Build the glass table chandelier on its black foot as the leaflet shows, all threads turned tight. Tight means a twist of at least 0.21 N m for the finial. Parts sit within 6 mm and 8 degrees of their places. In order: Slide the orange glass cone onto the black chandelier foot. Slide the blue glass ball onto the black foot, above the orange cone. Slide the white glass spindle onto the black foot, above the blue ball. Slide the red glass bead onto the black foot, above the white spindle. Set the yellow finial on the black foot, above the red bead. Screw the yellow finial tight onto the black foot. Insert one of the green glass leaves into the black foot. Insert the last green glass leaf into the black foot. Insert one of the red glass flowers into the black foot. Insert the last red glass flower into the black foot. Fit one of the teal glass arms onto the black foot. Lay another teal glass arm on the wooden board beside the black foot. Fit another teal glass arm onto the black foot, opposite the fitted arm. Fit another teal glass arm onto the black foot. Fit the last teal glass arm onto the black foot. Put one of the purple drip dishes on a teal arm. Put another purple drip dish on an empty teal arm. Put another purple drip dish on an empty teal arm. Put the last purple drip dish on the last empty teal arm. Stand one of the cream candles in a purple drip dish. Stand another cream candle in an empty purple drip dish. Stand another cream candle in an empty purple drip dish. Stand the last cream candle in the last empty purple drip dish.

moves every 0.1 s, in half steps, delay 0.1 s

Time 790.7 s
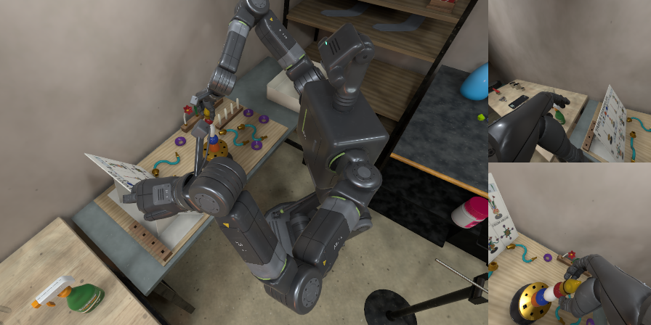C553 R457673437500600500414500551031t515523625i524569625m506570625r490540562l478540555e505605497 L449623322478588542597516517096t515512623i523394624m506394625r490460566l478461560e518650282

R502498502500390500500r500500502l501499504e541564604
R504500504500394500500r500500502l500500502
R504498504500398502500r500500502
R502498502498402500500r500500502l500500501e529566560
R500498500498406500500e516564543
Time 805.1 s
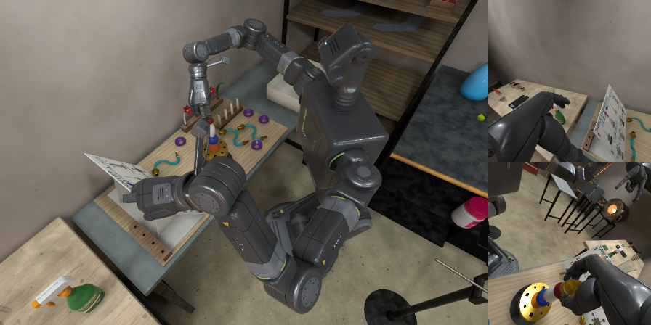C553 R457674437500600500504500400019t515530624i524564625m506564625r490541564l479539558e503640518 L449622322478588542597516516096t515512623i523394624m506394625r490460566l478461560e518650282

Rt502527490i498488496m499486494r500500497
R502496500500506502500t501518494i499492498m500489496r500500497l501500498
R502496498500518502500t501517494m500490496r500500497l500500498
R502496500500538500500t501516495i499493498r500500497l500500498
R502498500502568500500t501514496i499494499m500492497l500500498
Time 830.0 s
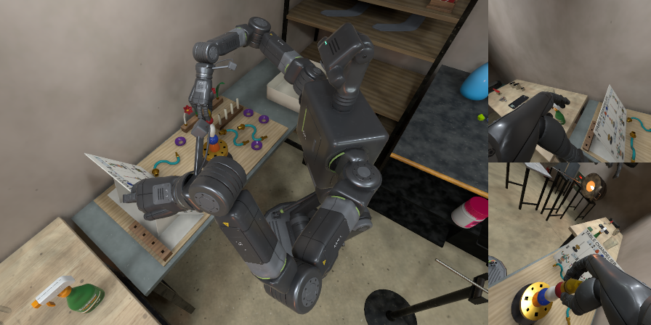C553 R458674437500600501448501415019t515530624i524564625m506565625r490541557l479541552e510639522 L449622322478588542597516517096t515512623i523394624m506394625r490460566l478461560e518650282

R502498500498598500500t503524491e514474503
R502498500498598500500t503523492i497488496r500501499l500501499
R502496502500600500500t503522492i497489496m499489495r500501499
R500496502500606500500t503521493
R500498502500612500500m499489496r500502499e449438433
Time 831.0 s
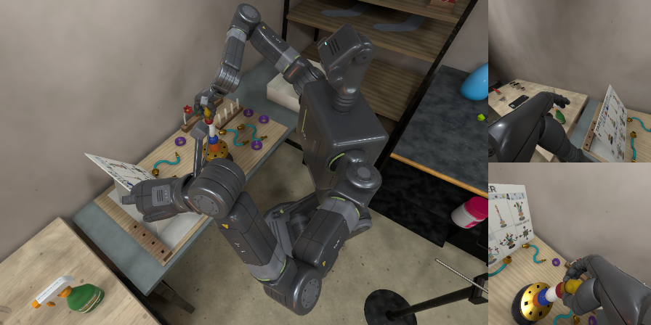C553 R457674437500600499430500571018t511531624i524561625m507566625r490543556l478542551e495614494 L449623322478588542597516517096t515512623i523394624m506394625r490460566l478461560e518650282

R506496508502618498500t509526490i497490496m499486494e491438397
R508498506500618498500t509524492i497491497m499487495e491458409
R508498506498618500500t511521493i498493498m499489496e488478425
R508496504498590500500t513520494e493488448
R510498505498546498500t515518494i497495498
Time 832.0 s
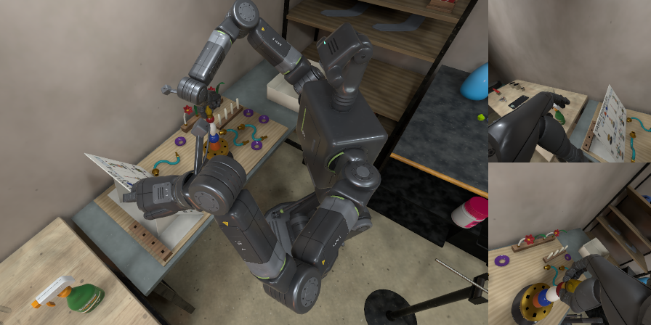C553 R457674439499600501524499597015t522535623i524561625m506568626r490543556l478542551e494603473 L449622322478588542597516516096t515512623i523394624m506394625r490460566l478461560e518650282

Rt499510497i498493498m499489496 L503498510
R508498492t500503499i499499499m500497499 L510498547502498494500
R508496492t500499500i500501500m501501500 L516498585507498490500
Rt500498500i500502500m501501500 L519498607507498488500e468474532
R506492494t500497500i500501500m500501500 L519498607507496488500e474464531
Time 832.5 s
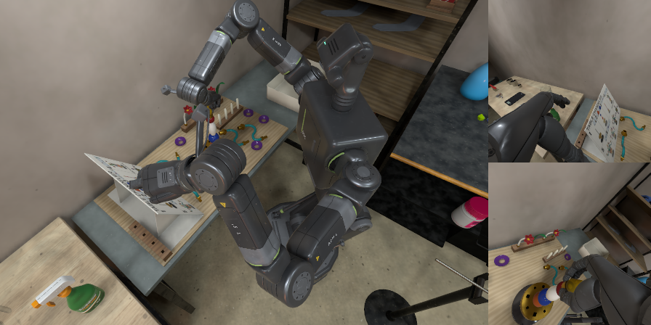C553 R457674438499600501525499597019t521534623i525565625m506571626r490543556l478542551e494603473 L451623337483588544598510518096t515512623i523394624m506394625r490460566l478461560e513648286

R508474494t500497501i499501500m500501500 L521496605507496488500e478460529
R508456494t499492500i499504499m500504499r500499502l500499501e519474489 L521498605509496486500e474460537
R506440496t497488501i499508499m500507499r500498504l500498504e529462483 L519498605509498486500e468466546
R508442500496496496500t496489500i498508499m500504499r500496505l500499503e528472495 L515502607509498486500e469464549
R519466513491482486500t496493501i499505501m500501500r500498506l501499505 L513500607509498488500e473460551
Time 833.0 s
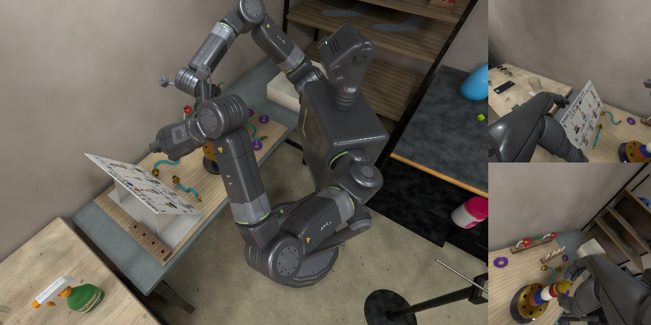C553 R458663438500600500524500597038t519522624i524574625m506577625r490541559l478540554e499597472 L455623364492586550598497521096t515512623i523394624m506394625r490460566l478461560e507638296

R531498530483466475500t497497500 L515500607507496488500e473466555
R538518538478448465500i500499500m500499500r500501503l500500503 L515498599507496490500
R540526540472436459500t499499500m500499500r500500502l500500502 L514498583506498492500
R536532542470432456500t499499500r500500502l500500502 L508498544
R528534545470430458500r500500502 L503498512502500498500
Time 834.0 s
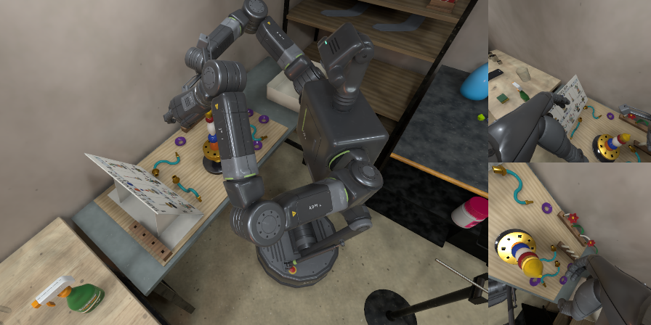C553 R472676463569573500438559552041t515519624i524575625m506575625r490540566l478540559e504619509 L458623387497584554596488524096t515512623i523394624m506394625r490460566l478461560e500631309

R501534562469422476500e520556549
R501532562469420478500e522554545
R499532562469420480500e524546539
R499532564471420484500e526540535
R499532566473418487500e528544535
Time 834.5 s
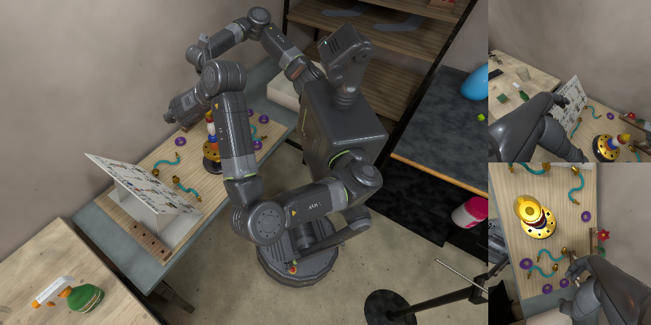C553 R471684479571564529435575493041t515519624i524575625m506575625r490540566l478540559e510632520 L458623387497584554596488524096t515512623i523394624m506394625r490460566l478461560e500631309

R499532568474416491500
R498534570476416493500 L502500498
R498532572480414495500
R496532574482412495500
R496534574486412495500
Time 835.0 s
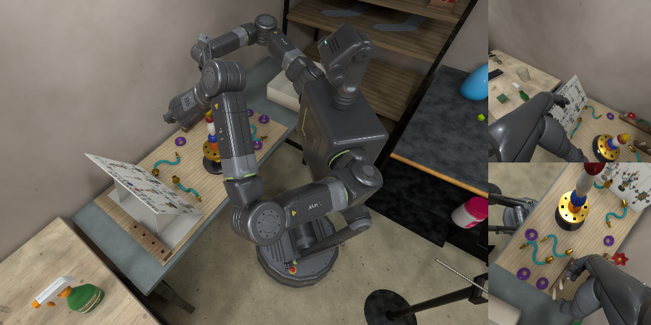C553 R468695501537570562473571435041t515519624i524575625m506575625r490540566l478540559e518642528 L458623387497584554596488523096t515512623i523394624m506394625r490460566l478461560e500631309

R494536576488412497500
R492538576492412498500
R488538577498412496500
R482538573502412494500
R474538569506414492500
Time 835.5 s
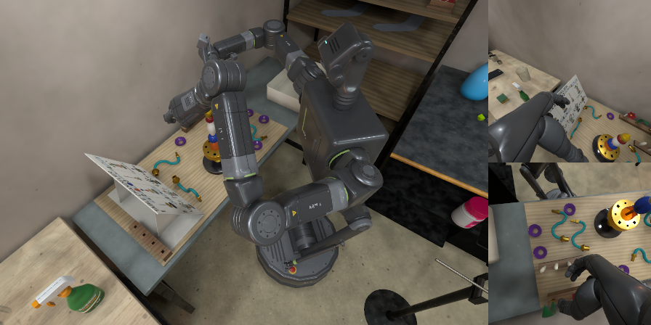C553 R463704519492572569524569431041t515519624i524575625m506575625r490540566l478540559e527650533 L458623387497584554596488523096t515512623i523394624m506394625r490460566l478461560e500632309

R467536562508416490500e506504500
R465532550510426491500e500498500
R478518529508454494500
R494504508
hold
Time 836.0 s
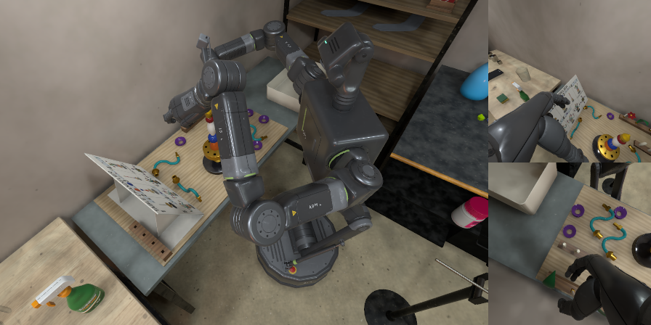C553 R456711530463569562557570457041t515519624i524575625m506575625r490540566l478540559e527650533 L458623387497584554596488524096t515512623i523394624m506394625r490460566l478461560e501632309

R502496496500500500500
hold
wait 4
R502496496 L504496496
L506496496
R502496496
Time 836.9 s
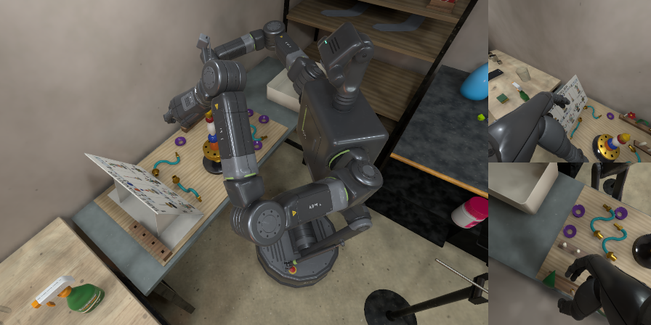C553 R456711530463569562557570457041t515519624i524575625m506575625r490540566l478540559e527650533 L458623386497584554596488524096t515512623i523394624m506394625r490460566l478461560e501631309

L504498496
R502496498
R502496498
R502496500t500502500i500498500m500497500
R506500508498500500500t500505500i500496500m500495500
R509504518m500495500
R511506525498500500500t500504500i500496500m500495500
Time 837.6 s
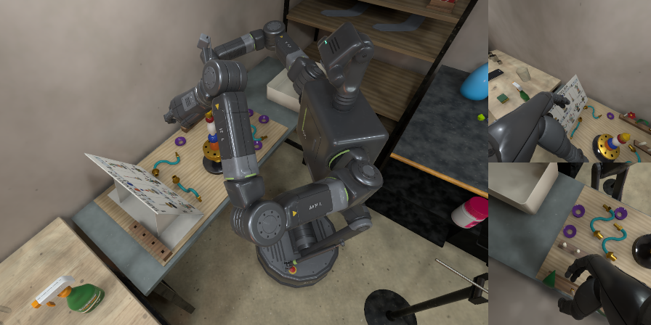C553 R456711531463570562557569456035t515521624i524572625m506571625r490540566l478540559e528651533 L458623386497584554596488524096t515512623i523394624m506394625r490460566l478461560e501631308

R511506525498502500500t500504500i500496500m500496500
R511506525i500496500
R511508523t500504499i500499500m500498499
R511508523t501513497i499495499m500493498r500500498l501500498
R509506520t500502500i500499500m500499500r499500500l501499500
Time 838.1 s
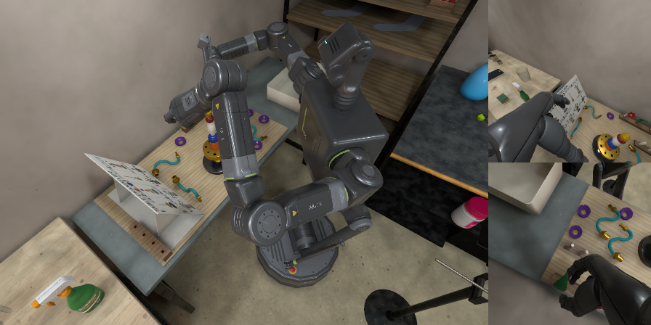C553 R458714538464570561557568455025t516527624i524568625m506566625r490540566l478540559e532653534 L459623386497584554596488523096t515512623i523394624m506394625r490460566l478461560e501631308

R505502512t500508498i499495499m500496499r500500498l500500499
Rt499494502i500502501m500504501r500500501l500500501
Rl500500501
hold
hold
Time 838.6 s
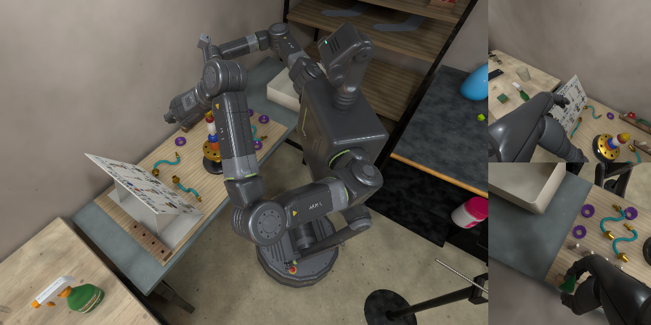C553 R459715540464570561557569455024t515528625i523567625m506567625r490540566l479539559e533653535 L459623386497584554596488524096t515512623i523394624m506394625r490460566l478461560e501631308

Rt500506500i500495500m500496500
hold
Rt500506500i500494500m500495500
Rt500505500i500494500m500495500
Rt500505500i500495500m500495500
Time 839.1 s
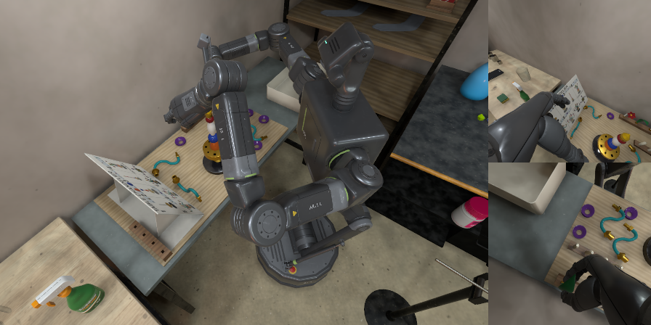C553 R459715540464570561557569455009t515535625i523559626m506560625r490540566l479539559e533653535 L459623386497584554596488524096t515512623i523394624m506394625r490460566l478461560e501631308

Rt500505500i500494500m500495500
Rt500505500i500494500m500495500
Rt500500499m500495500
Ri500500499m500495500
Rt500508498i500496499m500499499
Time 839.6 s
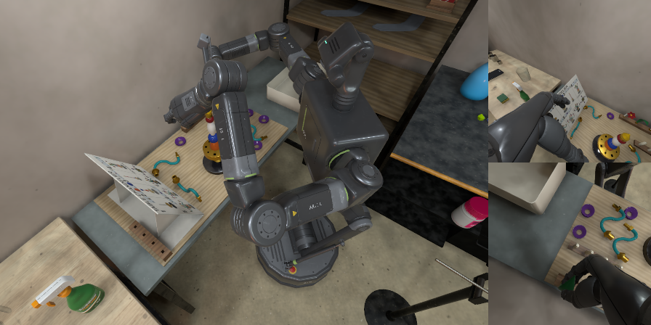C553 R459715540464570561557569455004t515535625i524554626m506554626r490540566l479539559e533653535 L458623386497584554596488524096t515512623i523394624m506394625r490460566l478461560e501631308

Rt501516496i499494498m500498498r500500499l500500499
Rt501518495i499492498m499496497r500500497l501500497
Ri498492497m499494497
Rr500500497l501501497
Rr500500497l500500498
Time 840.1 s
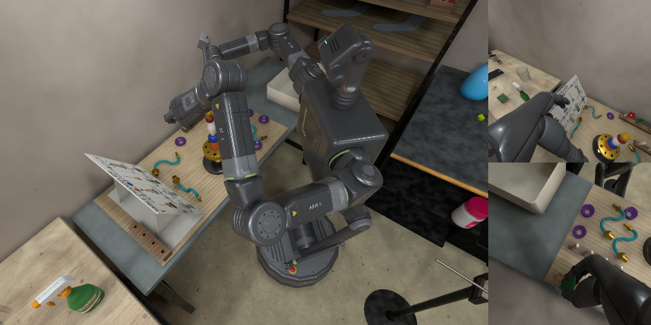C553 R459715540464570561557569455002t515538625i524554626m506555625r490540563l479539556e533653535 L459623386497584554596488524096t515512623i523394624m506394625r490460566l478461560e501631308

Rt502517494i498492497l500500498
Rr500500497l500500498
R502494500l500501498 L504504498500500498500
R502474500t502518494i498491497m500494497r500501497l500501498 L512540499495502486500e507496490
R502450496l500501498 L520580497488504469500e505506488
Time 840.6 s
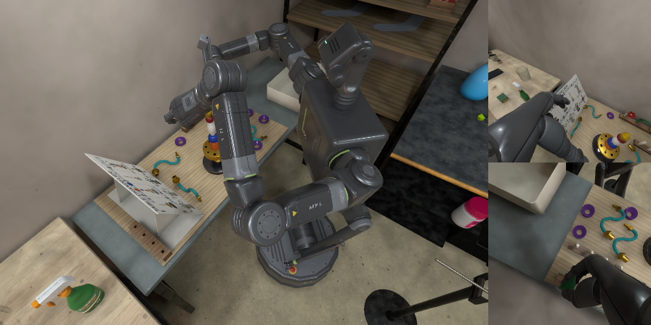C553 R459712540464570561557569455002t515538625i524554626m506555625r490541558l479541553e533653535 L460628387504586552596482523096t515512623i523394624m506394625r490460566l478461560e501631308

R495430486 L526600495486504463500e505508488
R487416475t502520493i497490496m500493497r499501498l500501499 L526608495486504461500e498516494
R478406467m499491496l500501499 L526606495484504461500e496516498
R472400459 L524606495484504461500e492520504
R468398454t503520492r500502499 L524608497484504463500e488526509
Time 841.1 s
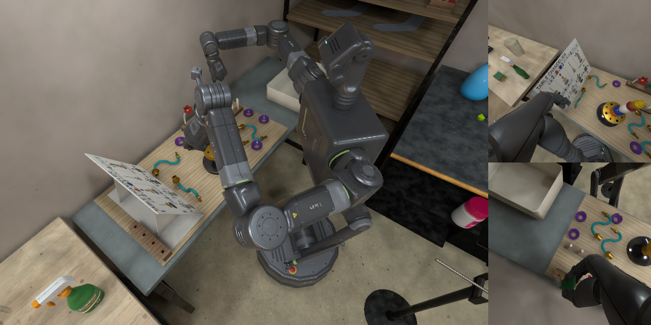C553 R454690533464570561557569455001t514538625i524554626m506555625r490542556l478542551e528648533 L467656386535585539585453524096t515512623i523394624m506394625r490460566l478461560e501636306

R469402448500500500500 L526608497484504463500e487524511
R471412436 L528608497482504463500e487522513
R472424420500504500500 L528606497484504463500e483528521
R475442405500518500500 L526606497484504463500
R475460393500534500500 L526608497484502463500e481540527
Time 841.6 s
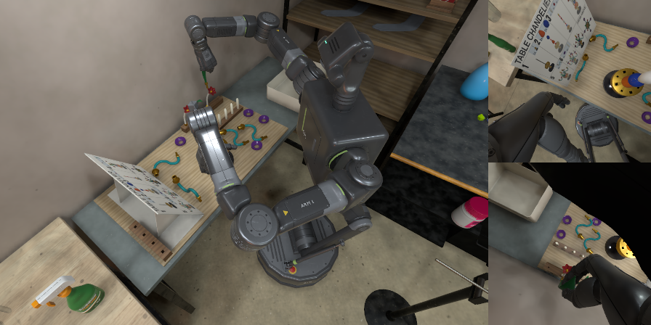C553 R447672516467571562555568452001t514538625i524554626m506555625r490543556l478542551e514636525 L474681385561575527569433530096t515512623i523394624m506394625r490460566l478461560e497644309

R476480387502548500500e431458438 L524598497484502467500e482526529
R480492387502558500500t503518494i498492497m500492496e433460433 L520582497485502473500e485524527
R484504387500562500500t503516495m500493497e435470431 L514548499493502484500
R486510387500562500500t503518494m500492496
R488516389500562500500t503516495m500493497 L504498498
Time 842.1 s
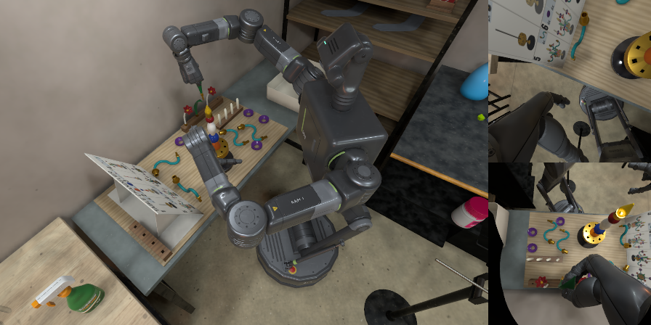C553 R442671485505570571522569431001t514538625i523554626m507555625r490543556l478542551e497627507 L479698385575563520554424535096t515512623i523394624m506394625r490460566l478461560e494650314

R488518389500562500500i499493497m499494497
R488518389500562500500t503517494i498492497m499493496e453500434
R490518389500562500500t503515495m499494497e457500434
R492518391500562500500t503517494m500493496e463504438
R494518392500562500500t503519493i498490496m500492496e469508442
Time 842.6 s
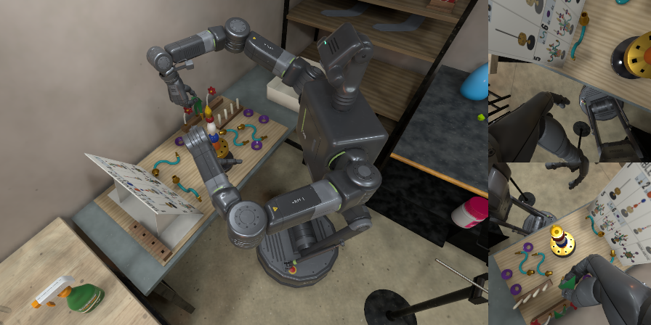C553 R440676456543570557483569429002t515538625i523554626m507555625r490543556l478542551e486628490 L479698384575563520555424535096t515512623i523394624m506394625r490460566l478461560e494650314

R499516394500562500500t503517494i499491497m499493497e475506449
R503516394500560500500t503516495i499492497m499493497e480504455
R511514398498556500500t503518493i498491496m499492496e486502465
R517516407498548500500t503516495i498492497m500493497
R517520433500530500500
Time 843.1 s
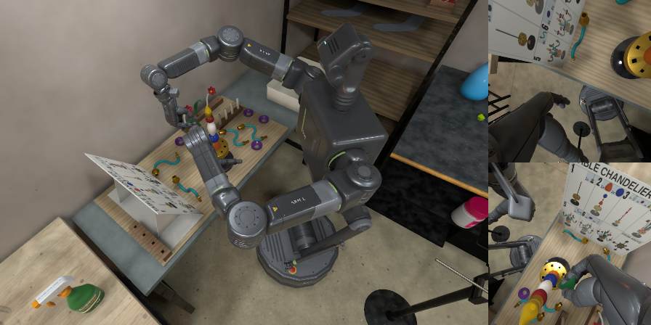C553 R442681431564569533455569443001t515538625i524554626m507555625r490543556l478542551e481629480 L479698384575563520555424535096t515512623i523394624m506394625r490460566l478461560e494650314

R512524461t503515495
R507516484
R504506496
R502498500
hold
hold
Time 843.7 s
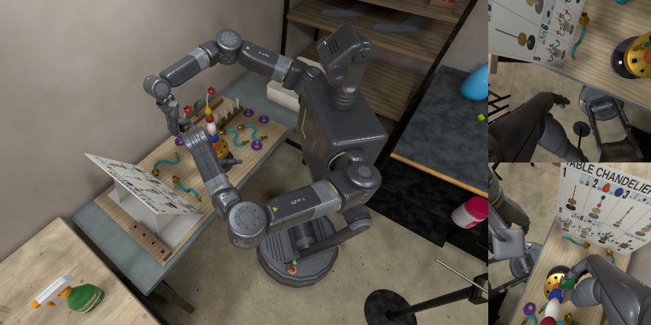C553 R444684426566569530452569446002t515538625i525554626m507555625r490543556l478541552e480630478 L479698384575563520555424535096t515512623i523394624m506394625r490460566l478461560e494650314

hold
Rl501499502
hold
hold
Rl501499501
hold
Rl501499501
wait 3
R502502498510504503500
R500508496520508503500
R500506494516506503500
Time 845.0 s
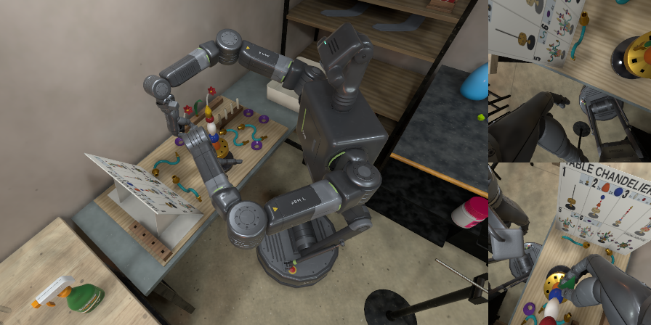C553 R443685426566568532449572452002t515538625i525554626m507555625r490543556l479540553e480629476 L479698385575563520555424535096t515512623i523394624m506394625r490460566l478461560e494650314

hold
hold
hold
hold
hold
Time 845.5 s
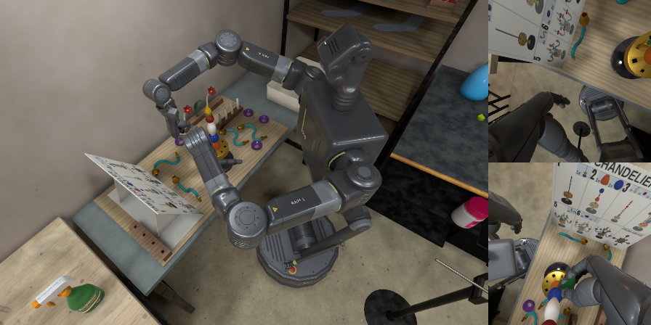C553 R443686426566568534449573454002t515538625i525554626m507555625r490543556l479540553e479629475 L479698384575563520555424535096t515512623i523394624m506394625r490460566l478461560e494650314

hold
R504498500502500500500
R504502500
hold
R502502498
R502502498
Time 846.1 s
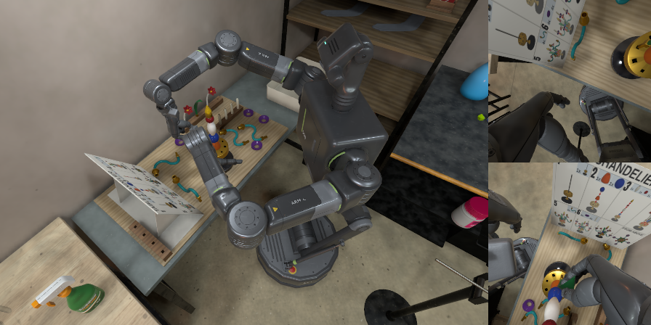C553 R443686426566567534449573455002t515538625i525554626m507555625r490543556l479540553e479629475 L479698384575563520555424535096t515512623i523394624m506394625r490460566l478461560e494650314

R502504500
R504504500
R504506500
R502506498
R502506498
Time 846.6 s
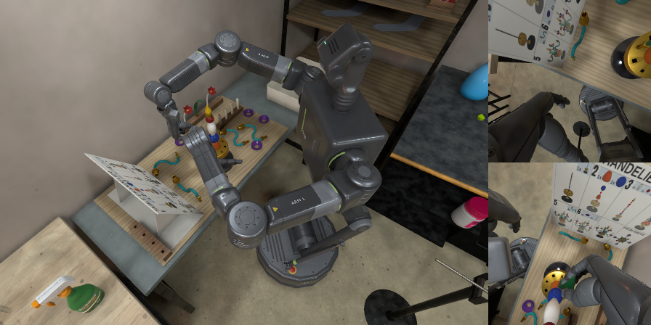C553 R443688426566567534449573455002t515538625i525554626m507555625r490543556l479540553e479630475 L479698384575563520555424535096t515512623i523394624m506394625r490460566l478461560e494650314

R502506498
R502506500
R502504500
hold
hold
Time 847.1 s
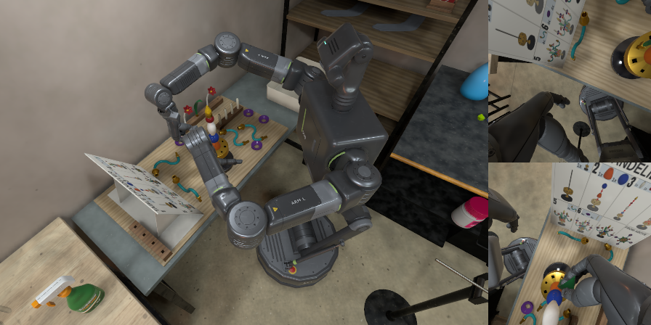C553 R443690426566567534449573455002t515538625i525554626m507555625r490543556l479540553e479631475 L479698384575563520555424535096t515512623i523394624m506394625r490460566l478461560e494650314

hold
hold
hold
R504498500
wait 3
R502504500
R502512498
R504514498
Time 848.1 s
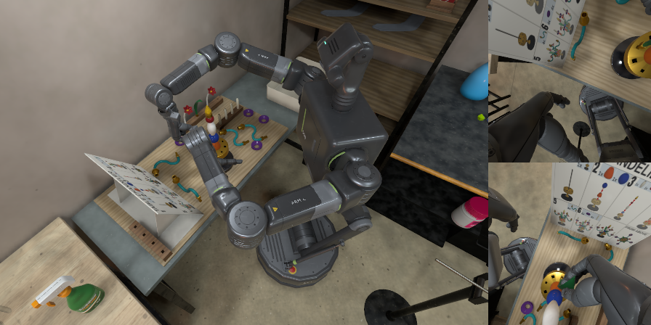C553 R443691426566567534448573455002t515538625i525554626m507555625r490543556l479540553e479632476 L479698384575563520555424535096t515512623i523394624m506394625r490460566l478461560e494650314

R504512498
hold
R502500500
hold
hold
hold
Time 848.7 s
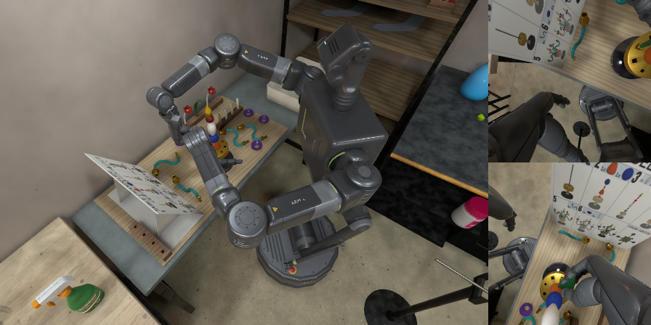C553 R443693426566567534449573455002t515538625i525554626m507555625r490543556l479540553e478633476 L479698384575563520555424535096t515512623i523394624m506394625r490460566l478461560e494650314

Rt501508498i499496499m500496499l500499500 L471500486511510525500
R502496500t500499500i500499500m500499500l500500501 L445504473520518543500
R500496498i500501500m500501500l500501500 L457502476516514537500
R498496498t500499500i500502500m500502500l500501500 L487500487
R490492505t500499500i500503500m500503500
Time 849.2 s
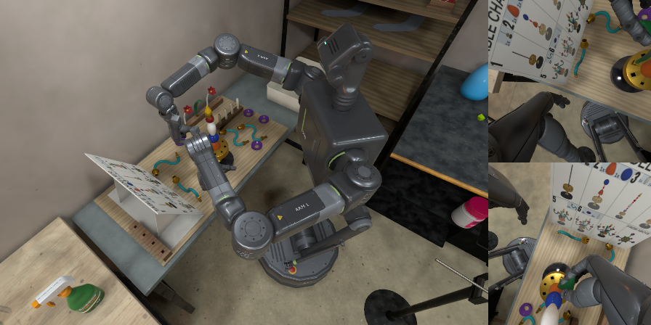C553 R443693426566567534449573455006t515536626i525556626m507557626r490543556l478540553e478633476 L470700380562576521573435523096t515512623i523394624m506394625r490460566l478461560e498650307

R477486513t500498500i500503500m500503500
R461480518t500493499i499508499m500508499r500498504l501499502
R455476520t500494499i500507499m499506499r500499503l501498503
R469482512t500496499i499505499m499503500r500498506l501498503
Rl500500502
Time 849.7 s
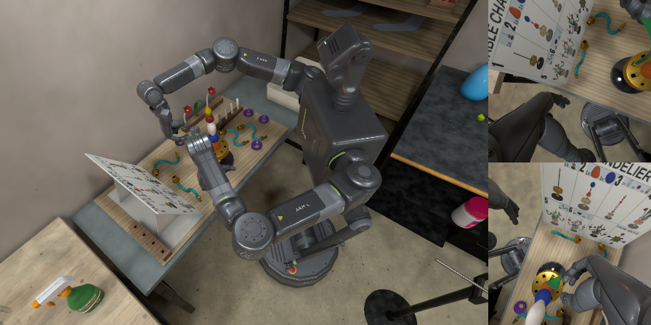C553 R434689430566567534449573455019t515530625i524564625m506564625r490541561l479538556e477634471 L470700381562576520572435523096t515512623i523394624m506394625r490460566l478461560e498650307

Ri499500500r500500504l500500502
Rr500500502
Rr500500502l501500502
Rr500500502
R502498500t500501500r500500502
Rl500501501 L502500502
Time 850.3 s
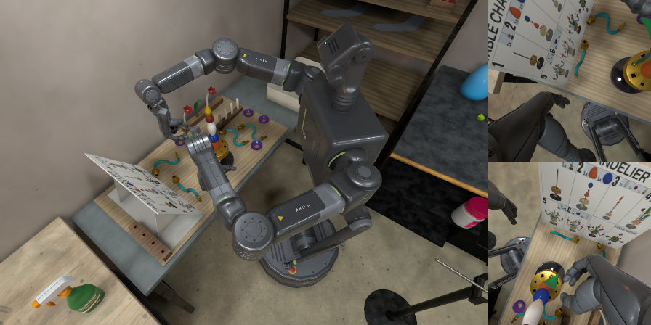C553 R434689430566567534449573455019t515530624i523563625m506564626r490541565l479538559e477634471 L470699381562576520572435523096t515512623i523394624m506394625r490460566l478461560e498650307

Rr500499501 L502500502
hold
hold
B500500499
B500500490
B499500473
